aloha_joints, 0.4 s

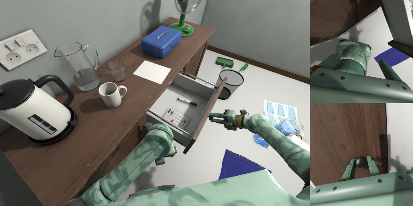R joints 6 42 -10 63 131 -56 4, 450 -400 86, 59 58 -57, -39 -41 -82, 35. L joints 19 -4 -59 103 65 -146 119, 281 -48 164, 0 0 -100, 0 -100 0, 110. Torso joints 293. Camera 156 -13 742, 57 -11 -82, -19 -98 0
[0.323, -0.077, -1.022, 1.799, 1.126, -2.542, 2.079, 1.00, 0.111, 0.737, -0.179, 1.103, 2.288, -0.975, 0.073, 0.32, 0.293]

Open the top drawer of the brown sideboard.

[0.323, -0.079, -1.023, 1.798, 1.126, -2.545, 2.081, 1.00, 0.079, 0.752, -0.159, 1.093, 2.312, -1.004, 0.060, 0.00, 0.293]
